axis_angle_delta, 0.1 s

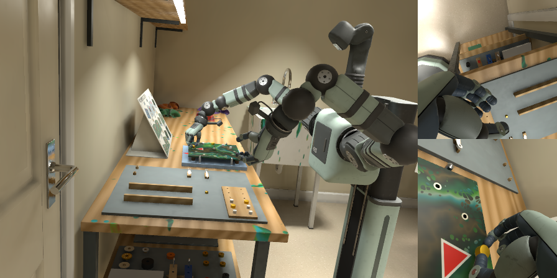R 568 -406 51, -1 -1 -100, 73 68 -1, 5, tips 14 26 90, 16 49 92, 6 38 54, -8 36 48. L 472 335 268, 56 -79 -24, 14 -19 97, 25, tips 12 -21 105, 18 -58 106, 4 -58 106, -10 -58 102. Base. Camera 622 1201 500, -8 -97 -24, -99 5 9

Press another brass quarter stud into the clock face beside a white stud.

right position: -0.1 0.0 -0.9; rotation: 0.23 0.97 -0.07 0.3; gripper: 0.0; thumb: 0.4 2.3 -1.4; index: 0.5 -2.2 -1.6; middle: 0.0 0.0 -0.1; ring: 0.0 0.0 0.0
left position: 0.1 0.0 0.0; rotation: 0.09 1.00 0.01 0.1; gripper: 2.5; thumb: 0.0 0.0 0.0; index: 0.0 0.0 0.0; middle: 0.0 0.0 0.0
base: 0.0 0.0 0.0
